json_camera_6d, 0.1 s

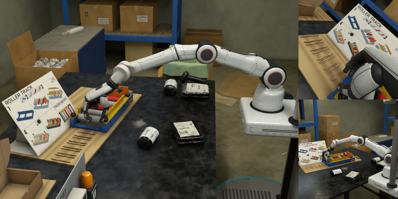R -277 96 1886, -7 91 41, -99 -4 -10, 37, tips 30 37 177, 34 95 178, 9 95 178, -14 57 94, -31 56 84. Base. Camera 977, 0 -91 -42
{"arm": {"position": [-0.277, 0.096, 1.886], "rotation": [0.075, 0.418, -0.906, -0.994, -0.036, -0.099], "gripper": 0.037, "thumb": [0.030, 0.037, 0.177], "index": [0.034, 0.095, 0.178], "middle": [0.009, 0.095, 0.178], "ring": [-0.014, 0.057, 0.094], "little": [-0.031, 0.056, 0.084]}, "base": [0.000, 0.000, 0.000]}

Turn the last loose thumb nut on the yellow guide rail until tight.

{"arm": {"position": [-0.274, 0.087, 1.906], "rotation": [0.078, 0.418, -0.905, -0.994, -0.042, -0.106], "gripper": 0.032, "thumb": [0.022, 0.042, 0.176], "index": [0.034, 0.095, 0.178], "middle": [0.009, 0.095, 0.178], "ring": [-0.014, 0.057, 0.094], "little": [-0.030, 0.056, 0.084]}, "base": [0.000, 0.000, 0.000]}
